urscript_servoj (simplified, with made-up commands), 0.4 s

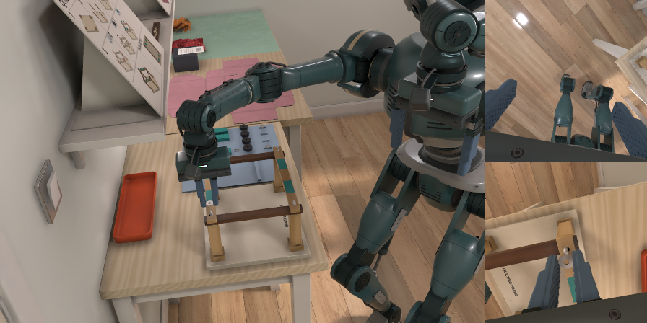R joints 94 15 -78 41 83 -101 -30, 628 -184 189, 0 0 -100, 82 -57 0, 16. L joints 145 33 -120 80 -48 102 -141, 450 214 398, 0 0 -100, 0 -100 0, 110. Torso joints 340. Base. Camera 1086 547 840, -51 -66 -55, -76 65 -8
right: servoj([1.6428, 0.2641, -1.3656, 0.7096, 1.4447, -1.7708, -0.5223])
right: rq_move(217)
left: servoj([2.5257, 0.5778, -2.1021, 1.3880, -0.8346, 1.7854, -2.4660])
left: rq_move(0)
set_torso([0.340])
set_base([0.000, 0.000, 0.0000])

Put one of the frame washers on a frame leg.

right: servoj([1.6307, 0.2703, -1.3649, 0.7225, 1.4408, -1.7609, -0.5162])
right: rq_move(223)
